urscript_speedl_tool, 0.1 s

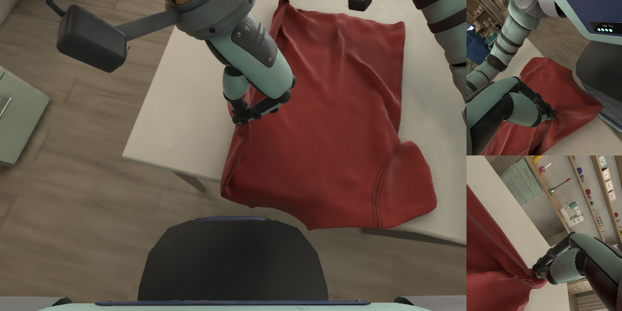R 101 310 414, -13 95 28, -91 -23 35, 0, tips 10 35 104, 18 38 104, 3 43 107. L 12 230 113, -19 98 -9, -96 -17 21, 0, tips 10 -39 103, 17 -33 102, 3 -43 106. Base. Head 0 54. Camera 373, 0 96 27, 100 0 0

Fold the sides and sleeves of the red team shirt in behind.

speedl(in_tool([-0.009, -0.033, -0.005, -0.17, 0.02, 0.01]), a=5) # right
rq_move(255) # right
set_thumb([0.000, 0.000, 0.000]) # right
set_index([0.000, 0.000, 0.000]) # right
set_middle([0.000, 0.000, 0.000]) # right
speedl(in_tool([0.000, -0.078, -0.011, -0.09, 0.06, 0.04]), a=5) # left
rq_move(254) # left
set_thumb([0.000, 0.000, 0.000]) # left
set_index([0.000, 0.000, 0.000]) # left
set_middle([0.000, 0.000, 0.000]) # left
set_base([0.000, 0.000, 0.00])
set_head([0.00, 0.00])
